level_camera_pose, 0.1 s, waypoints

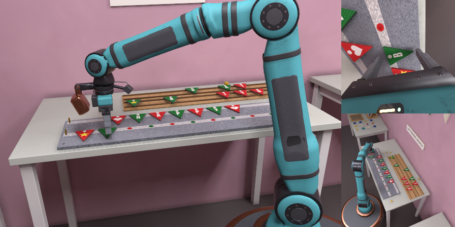R -235 451 1017, 0 100 0, 18 0 -98, 93. Camera 499, -1 38 93, 100 3 0
R441613504500600500518500402093

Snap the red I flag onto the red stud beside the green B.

R456608517500600500518500402093
